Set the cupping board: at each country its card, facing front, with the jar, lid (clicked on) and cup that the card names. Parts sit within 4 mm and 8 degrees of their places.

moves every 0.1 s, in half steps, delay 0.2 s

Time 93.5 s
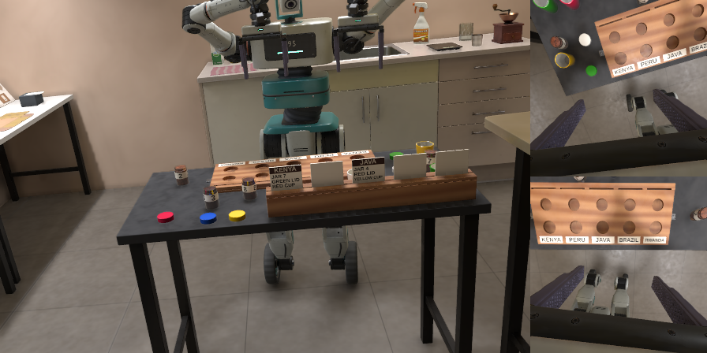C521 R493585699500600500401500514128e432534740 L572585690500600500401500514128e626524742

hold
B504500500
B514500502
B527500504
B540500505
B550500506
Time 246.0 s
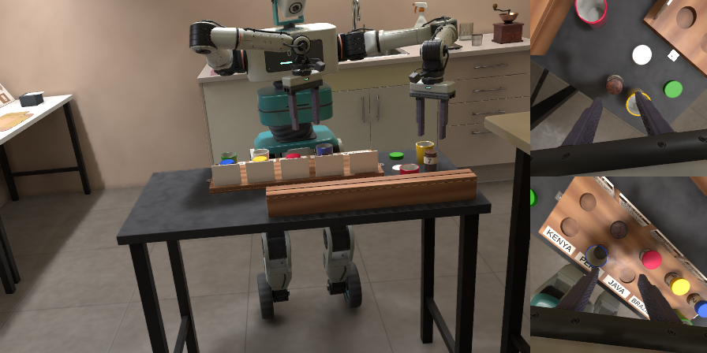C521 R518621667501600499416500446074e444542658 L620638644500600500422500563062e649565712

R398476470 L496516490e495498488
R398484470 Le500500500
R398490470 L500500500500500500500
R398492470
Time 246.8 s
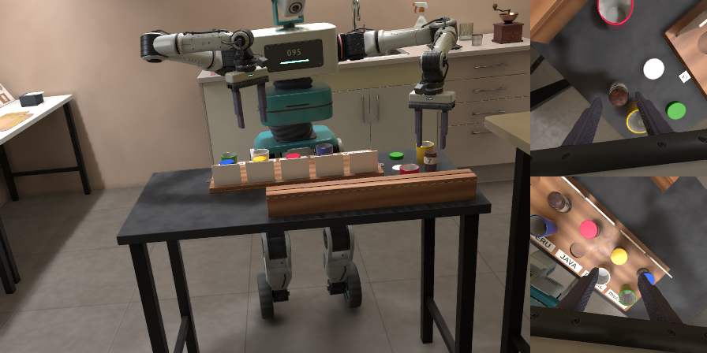C521 R474614653501600500416501446074e402550678 L619643641500600500415500553062e648564709

R397500469
R396500467
R397500469
R398502467
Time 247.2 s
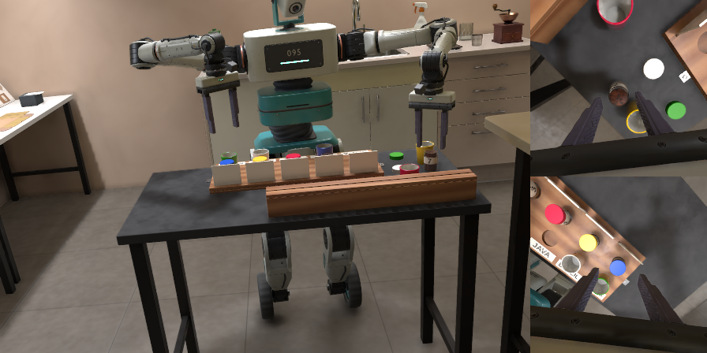C521 R448614645501600500416501446074e391557691 L619643641500600500415500553062e648564709

R400506469
R407512471
R433522479
R464528489
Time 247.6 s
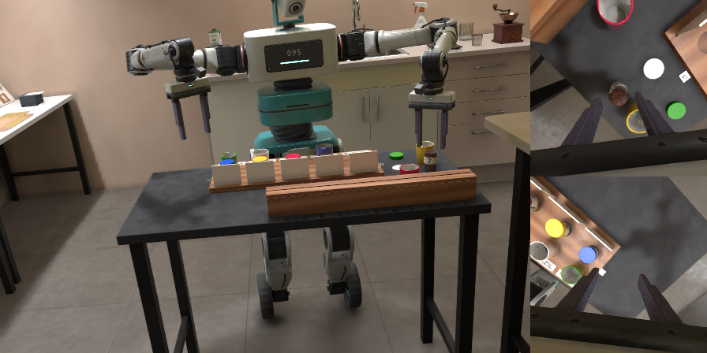C521 R430616640501600500416501446074e386562699 L619643641500600500415500553062e648564709

R486518494
hold
hold
hold
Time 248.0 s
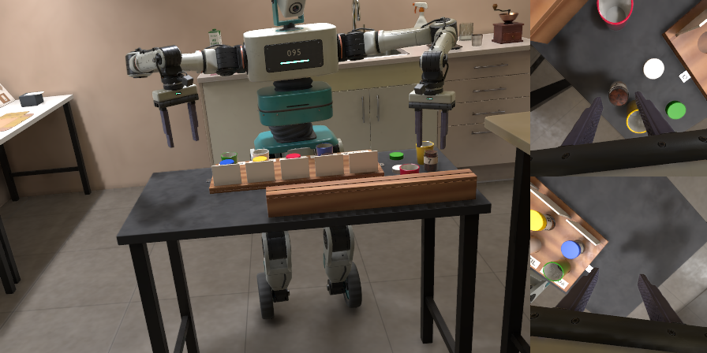C521 R425619638500600500416500446074e385564701 L619643641500600500415500553062e648564709

L500512500
L500526500
L500542500
L501548499
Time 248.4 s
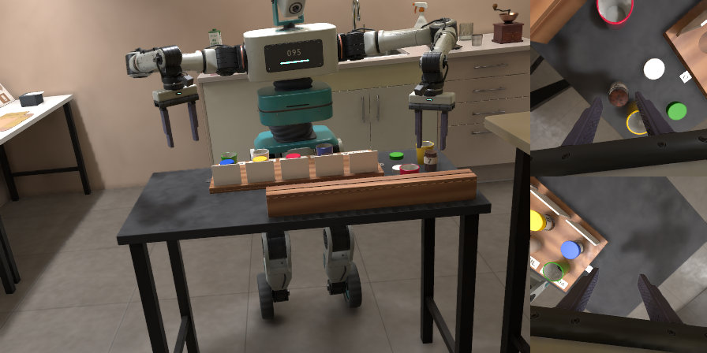C521 R425619638500600500416500446074e385564701 L619646641500600500415500553062e648565709

L500542500
L500528500
L500514500
hold
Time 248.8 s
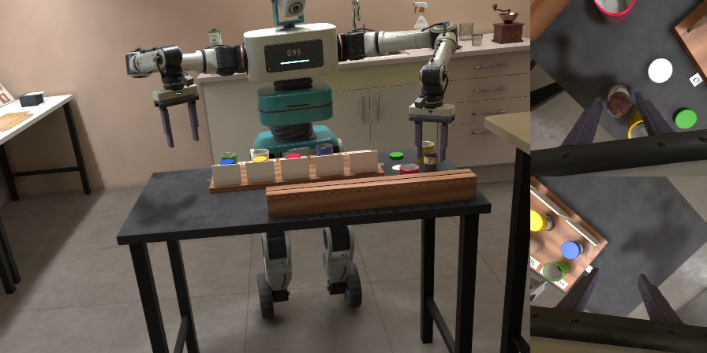C521 R425619638500600500416500446074e385564701 L619655641500600500415500553062e648568707

hold
L500500500500500500470
hold
hold
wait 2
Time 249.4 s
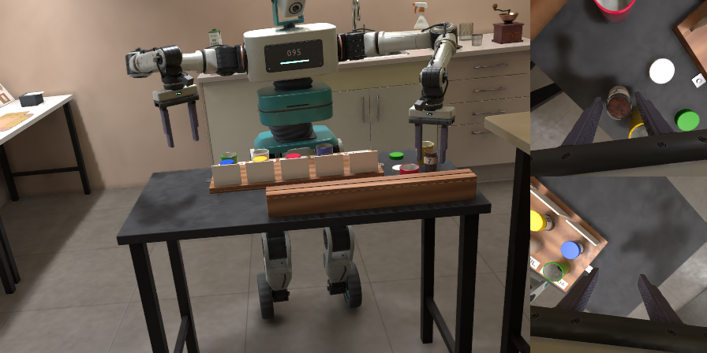C521 R425619638500600500416500446074e385564701 L619655641500600500415500553059e648568707

hold
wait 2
L497480500
L489462502
L457452509
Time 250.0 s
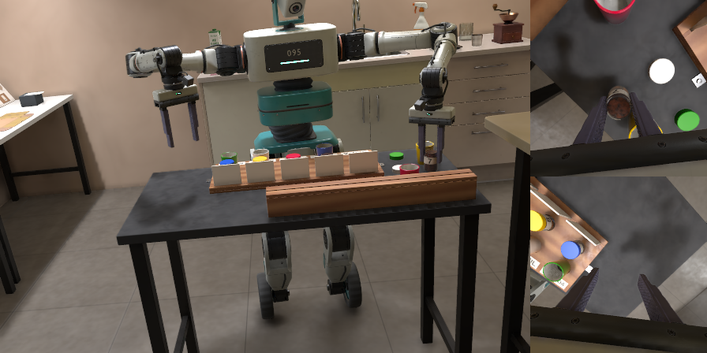C521 R425619638500600500416500446074e385564701 L619655641500600500415500553042e648568707

L423454515e490476482
L401464518
L393478521
L391488522
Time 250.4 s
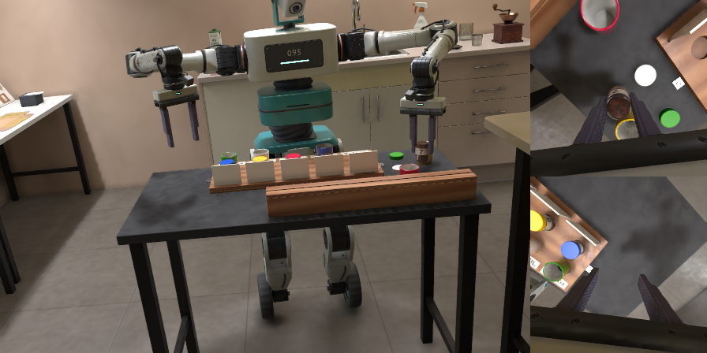C521 R425619638500600500416500446074e385564701 L604644644500600500415500553042e646564704

L391492522e465482448
L391498522
L394504522
L407514519
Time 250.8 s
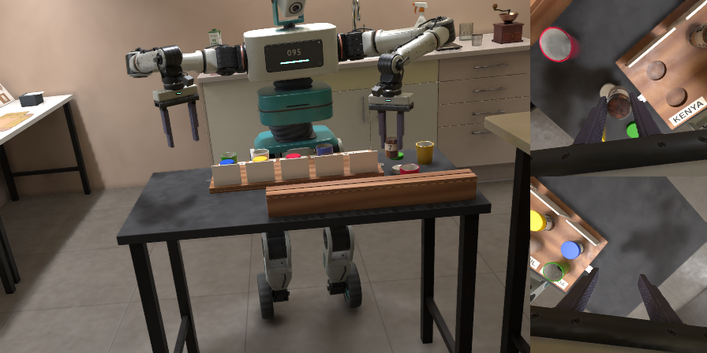C521 R425619638500600500416500446074e385564701 L580642648501600500415500553042e638560693

L430526514
L461524508
L487516504
L500506500499500501500
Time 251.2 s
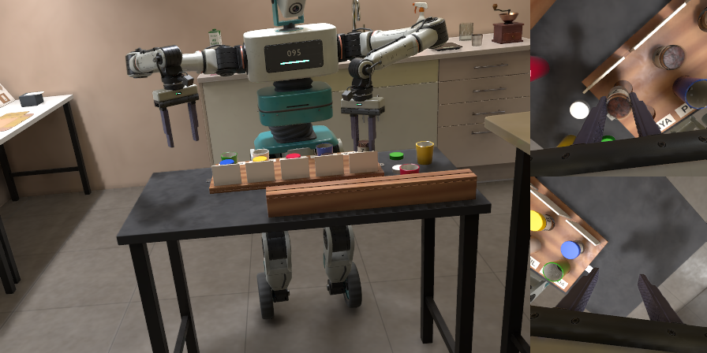C521 R425619638500600500416500446074e385564701 L565646651500600500415500553042e630562683

L501502499
hold
hold
hold
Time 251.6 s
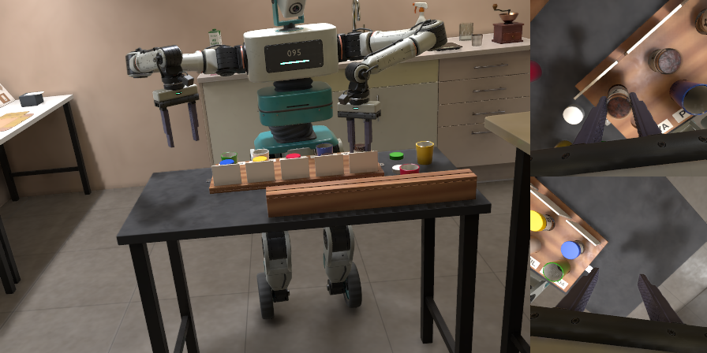C521 R425619638500600500416500446074e385564701 L565648651500600500415500553042e630562683

L501504499
L503508500
L503514500
L500518500
L500518500
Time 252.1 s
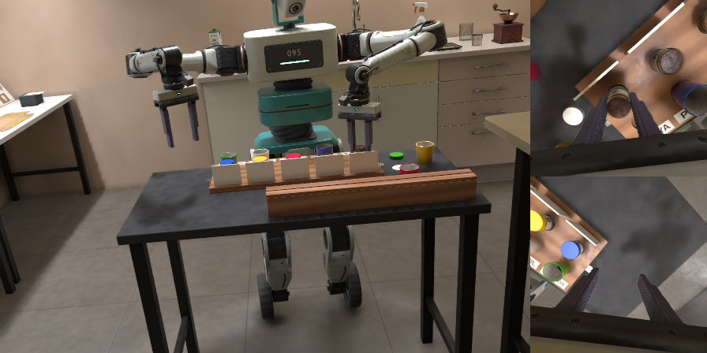C521 R425619638500600500416500446074e385564701 L565649651500600500415500553042e630563683

L500518500e496504496
Le499496499
hold
hold
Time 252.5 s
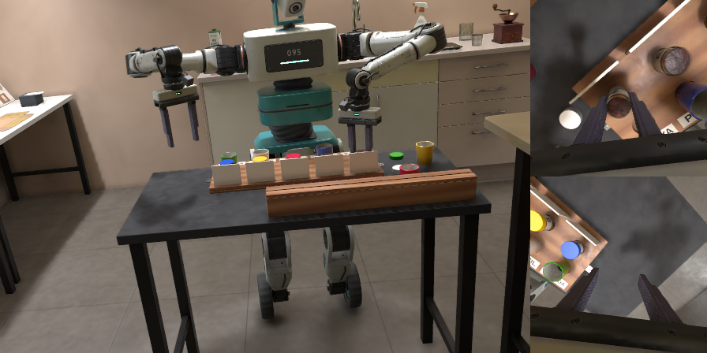C521 R425619638500600500416500446074e385564701 L565653651500600500415500553042e630564682

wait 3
L501502499
hold
hold
L499502499500500500518
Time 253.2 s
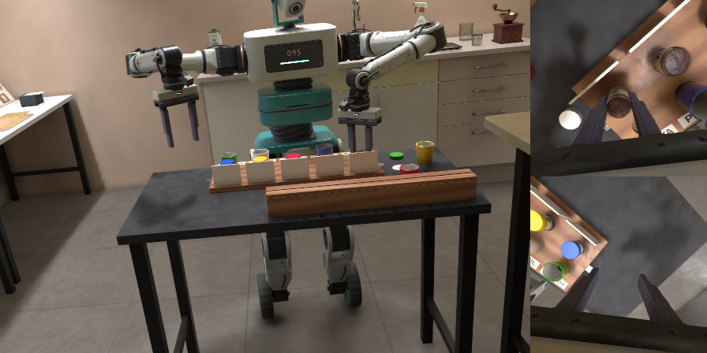C521 R425619638500600500416500446074e385564701 L565653651500600500415500553042e630564682

hold
hold
L500502500
hold
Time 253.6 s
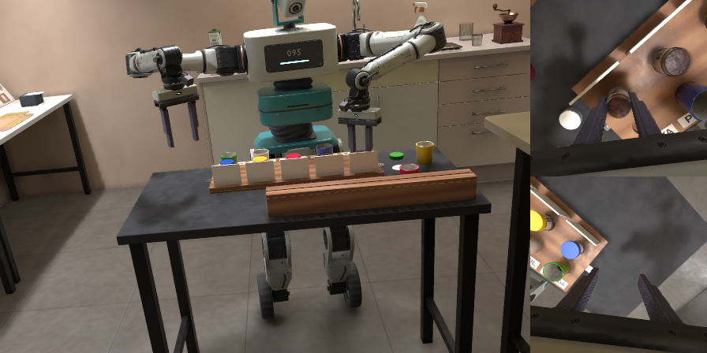C521 R425619638500600500416500446074e385564701 L565653651500600500415500553060e630564682

hold
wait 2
L500486500
L503468500
L508444506
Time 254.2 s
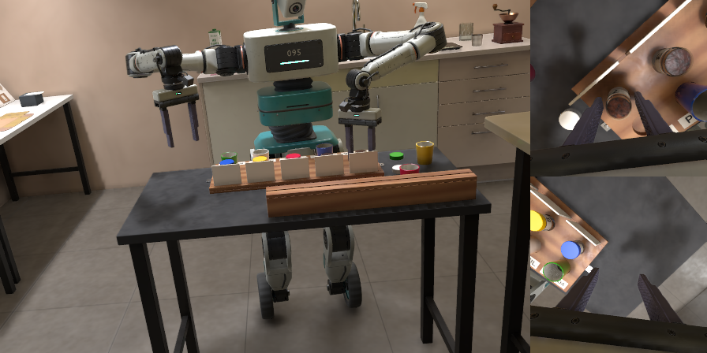C521 R425619638500600500416500446074e385564701 L565652651500600500415500553060e630563682

L519432512500500500507
L544462531
L568500546
L581516554e562512581
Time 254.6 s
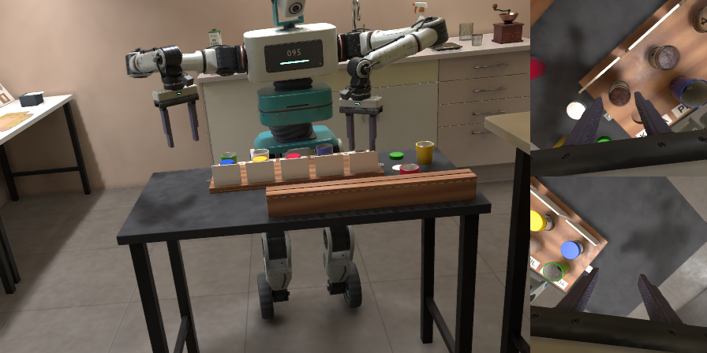C521 R425619638500600500416500446074e385564701 L568641653500600499415500553061e635560689

L580512557
L579510555
L576518555
L570538548
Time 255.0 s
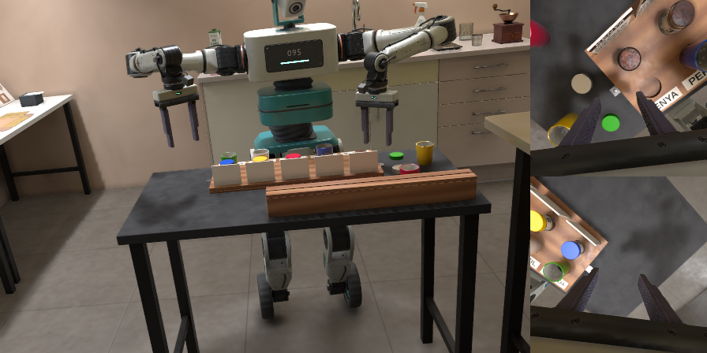C521 R425619638500600500416500446074e385564701 L587644667499600500415500553067e648564709

L557552540
L534548523
L514536509
L504520502
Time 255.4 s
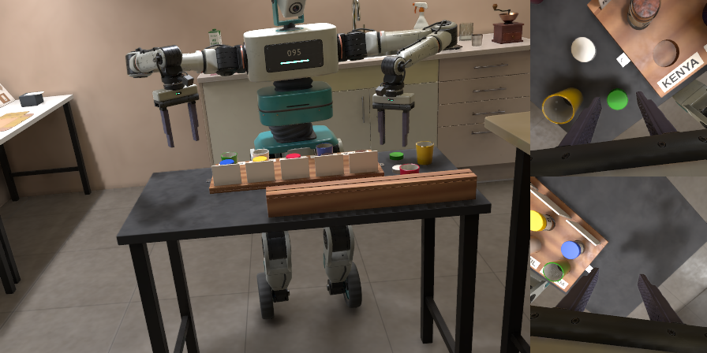C521 R425619638500600500416500446074e385564701 L598652675499600500415499553067e653570725

hold
hold
L500500500
L500502500
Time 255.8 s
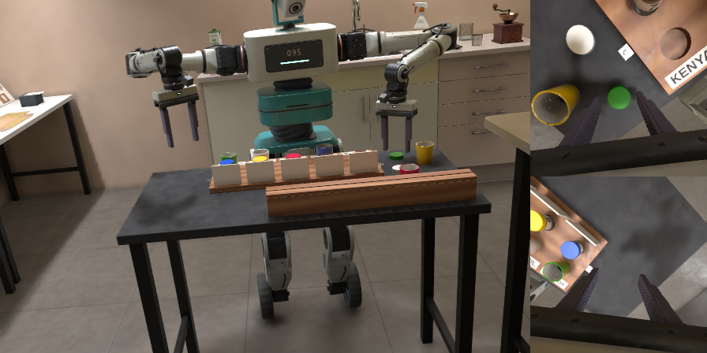C521 R425619638500600500416500446074e385564701 L599656676500600500415500553067e653571725

L499512501
L499524501
L500528500
L500526500
hold
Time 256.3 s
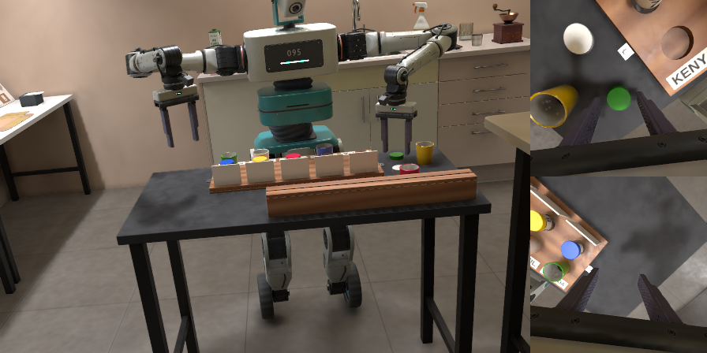C521 R425619638500600500416500446074e385564701 L599659676500600500415500553067e653571724

L500504500
hold
L500500500500500500469
hold
hold
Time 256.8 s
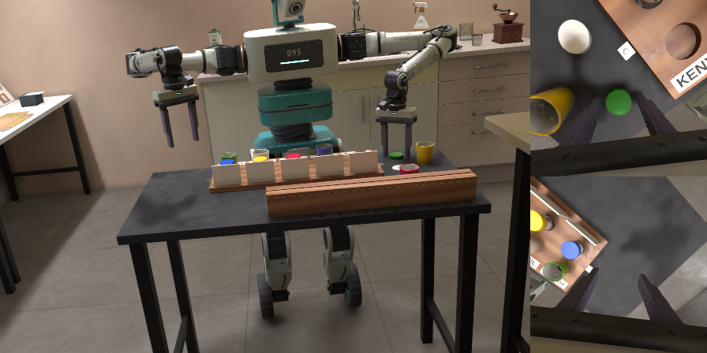C521 R425619638500600500416500446074e385564701 L599662676500600500415500553067e653572723

hold
hold
hold
hold
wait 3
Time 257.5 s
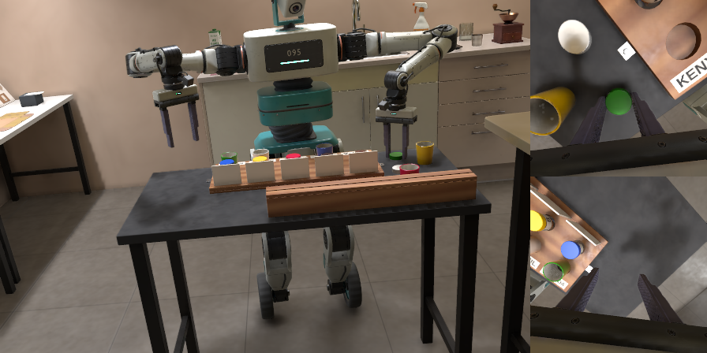C521 R425619638500600500416500446074e385564701 L599662676500600500415500553047e653572723

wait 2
L500484500
L495466497
L477446483e494478478
Re500492503 L455436468
L437440457
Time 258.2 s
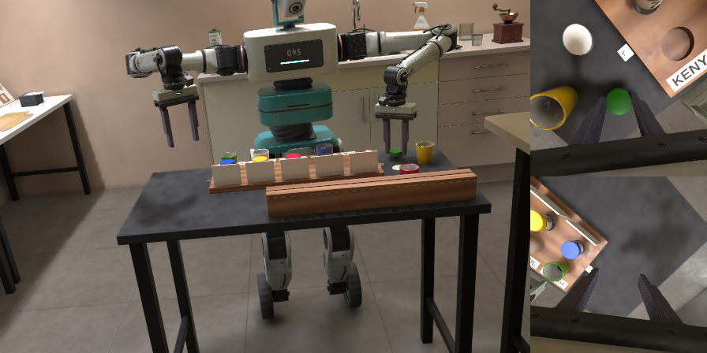C521 R425619638500600500416500446074e385564701 L596653673500600500415500553047e653570722

R500500500 L428450449
L424458448
L421462445
L418468444
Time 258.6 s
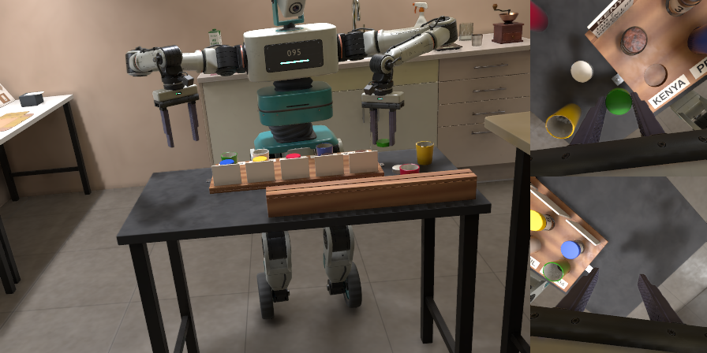C521 R425619638500600500416500446074e385563701 L582643664500600500415500553047e645561702

L422478446
L443496460
L465512475
L484516488
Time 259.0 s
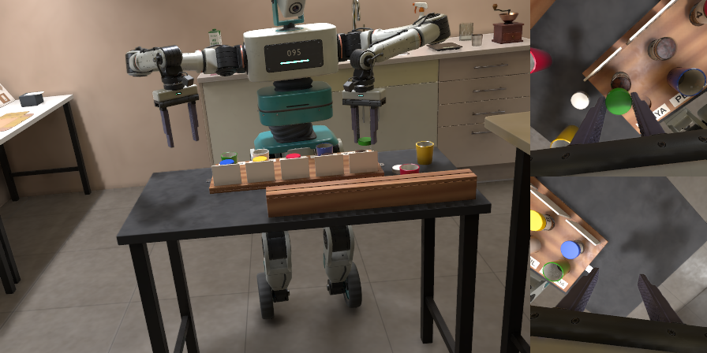C521 R425620638500600500416500446074e385563701 L567639653500600501415500553047e632558686

L496512496
L501506499
hold
hold
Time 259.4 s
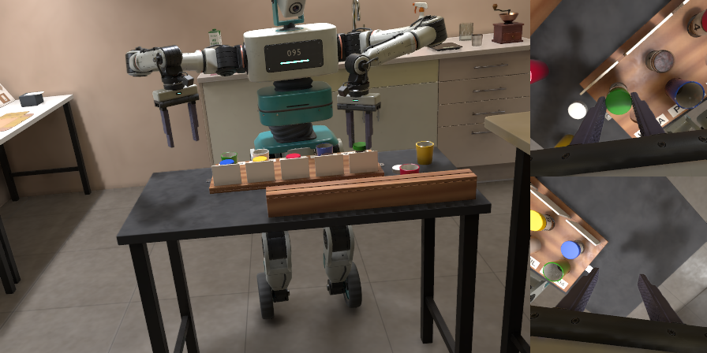C521 R425619638500600500416500446074e385563701 L565641651500600500415500553047e631559684

L501506501
L501512501
L500516500
L500520500
L500522500e496506496
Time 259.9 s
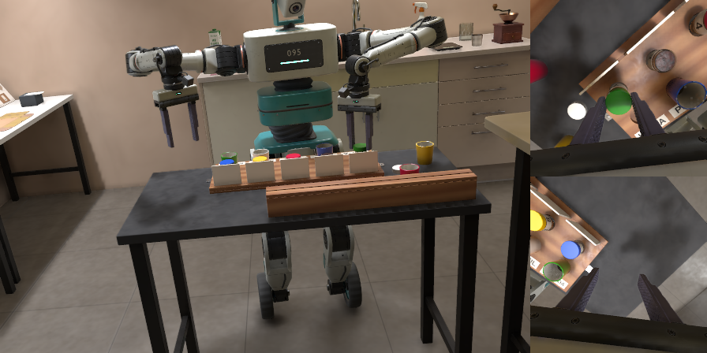C521 R425619638500600500416500446074e385563701 L565643651500600500415500553047e631560684

L500522500e497502497
L501526499
L501536499
L501536501
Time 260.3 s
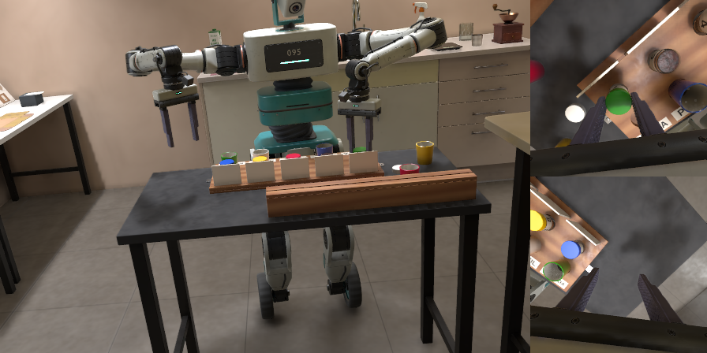C521 R425619638500600500416500446074e385563701 L565645651500600499415500553047e630560683

hold
hold
hold
L501504501
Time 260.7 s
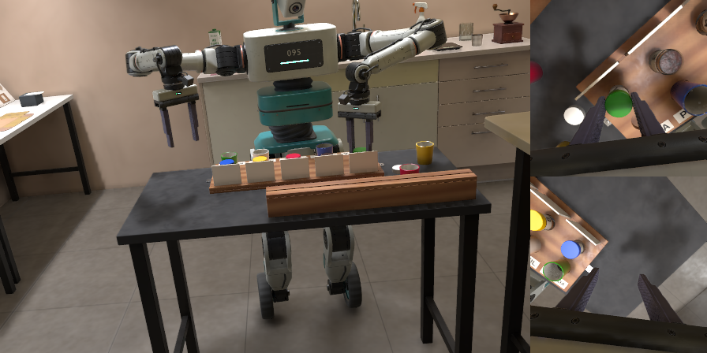C521 R425619638500600500416500446074e385563701 L565648651500600499416500553047e630561683

L501490501
L501488501
hold
L500496500
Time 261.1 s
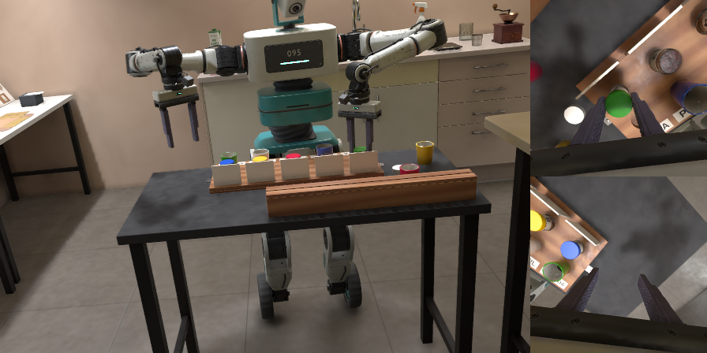C521 R425619638500600500416500446074e385563701 L565646651500600500415500553047e630561683

hold
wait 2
L500508500
L500514500500500500517
hold
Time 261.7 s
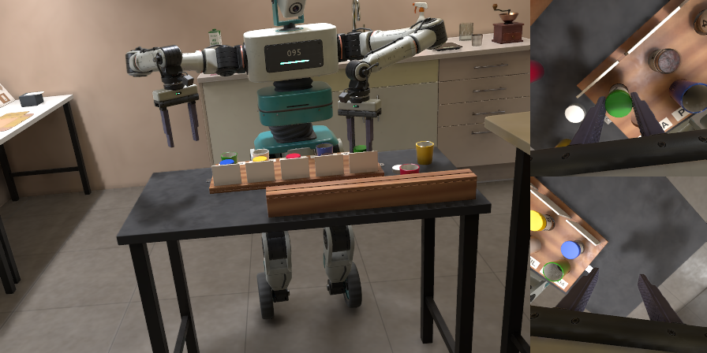C521 R425619638500600500416500446074e385563701 L565646651500600500415500553047e630561683

hold
L500502500
hold
hold
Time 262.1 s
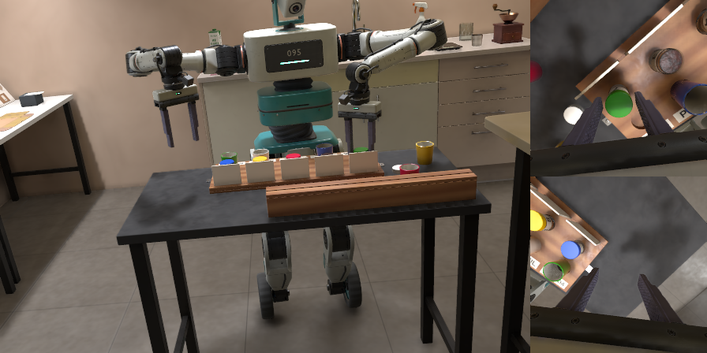C521 R425619638500600500416500446074e385563701 L565648651500600500415500553064e630562683

hold
L500482500
L503464500500500500503
L513444496
L530438495
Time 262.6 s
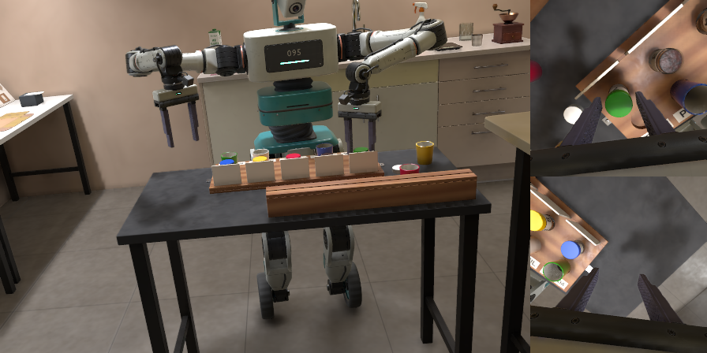C521 R425619638500600500416500446074e385563701 L565644651500600500415500553064e631560684

L560468486e530488537
L586506479e541506546
L596528476e543522548
L590540478e533524540
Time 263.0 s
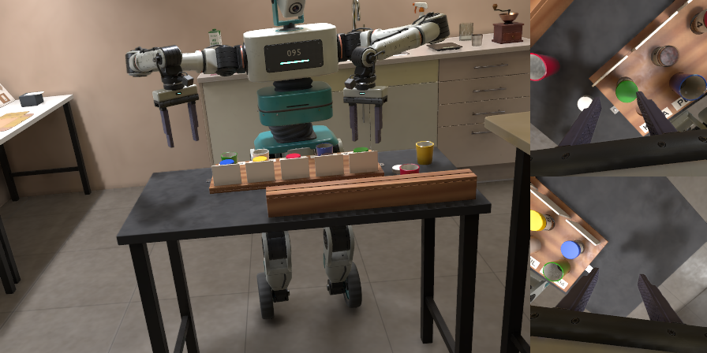C521 R425619638500600500416500446074e385563701 L577637648499600500415500553067e637558692

L572560481
L550574487
L529566493
L514546498
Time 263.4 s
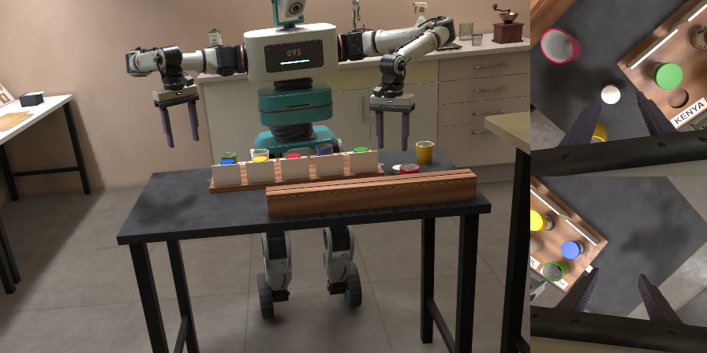C521 R425619638500600500416500446074e385563701 L593649644499600500416499553067e643565698

L503522500
L500508500
hold
hold
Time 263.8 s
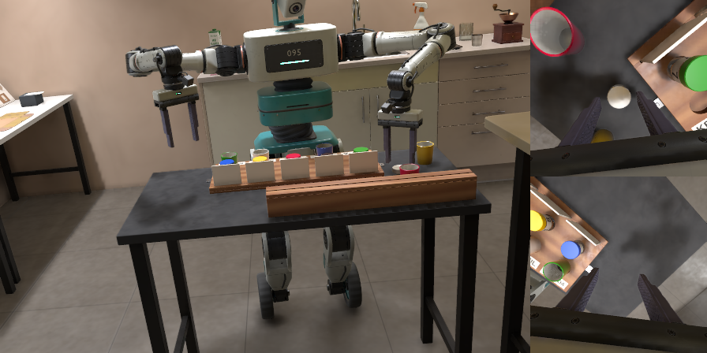C521 R425619638500600500416500446074e385563701 L595656644500600500415500553067e643567698

L499510501
L499522501
L501528501
L500526500
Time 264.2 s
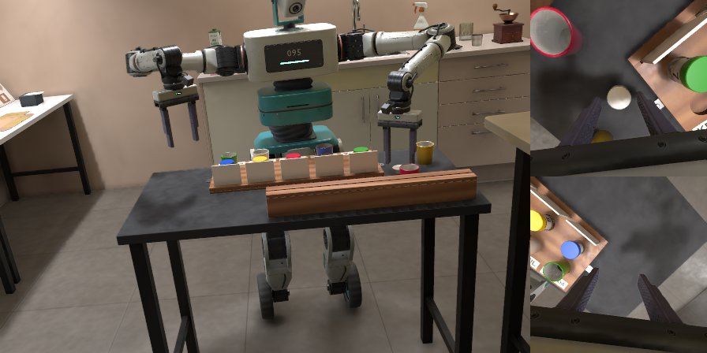C521 R425619638500600500416500446074e385563701 L595657644500600500415500553067e643568698

L500514500
L500504500
hold
L500500500500500500469
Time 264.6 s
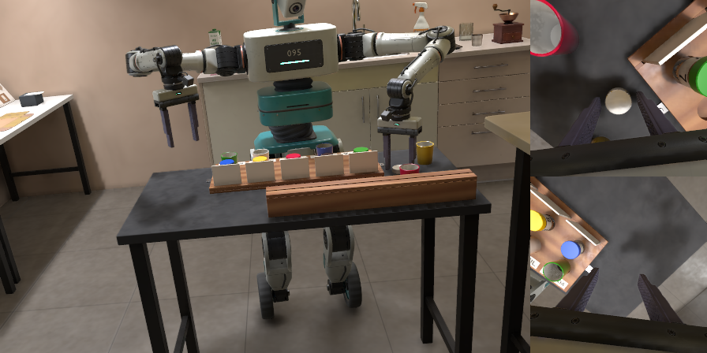C521 R425619638500600500416500446074e385563701 L595662644500600500415500553067e643570697

hold
hold
hold
hold
hold
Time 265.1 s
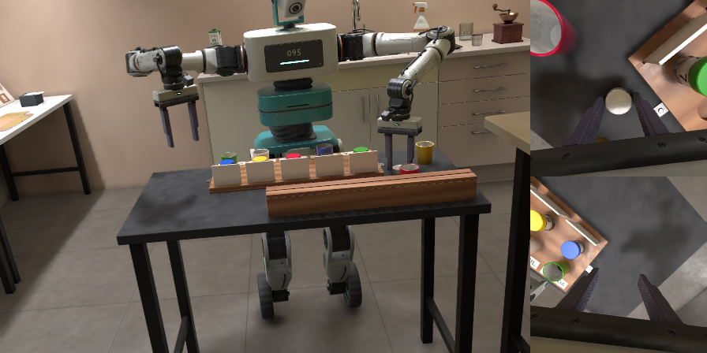C521 R425619638500600500416500446074e385563701 L595662644500600500415500553047e642570697

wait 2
L500484500
L497462500e501480504
L493432501e501466507
L483412502
